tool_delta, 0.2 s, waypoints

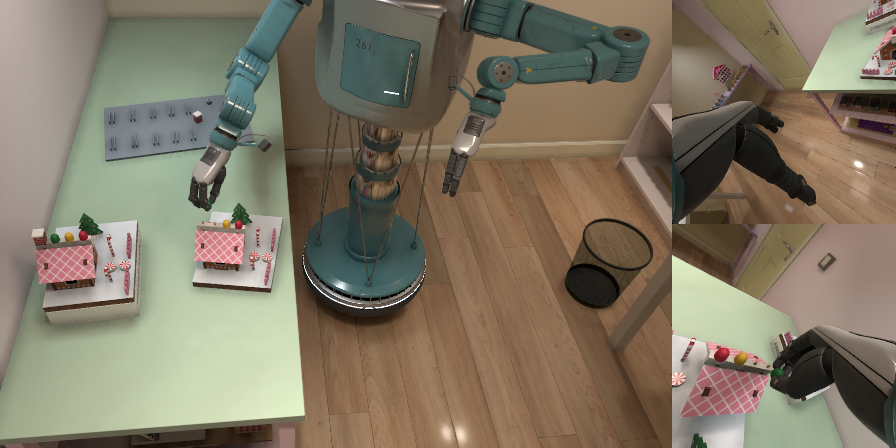R -242 990 974, -11 99 -9, -55 -13 -82, 8, tips 15 35 124, 24 60 125, 6 58 125. L 307 849 953, 0 100 0, 41 0 91, 96, tips 15 12 123, 21 -106 124, 4 -106 125. Base. Camera 1162, 4 73 68, 100 -6 0

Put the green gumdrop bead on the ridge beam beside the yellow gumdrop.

R526512503499502488492t502509497i498494498m500497499 L500500500 B500500500
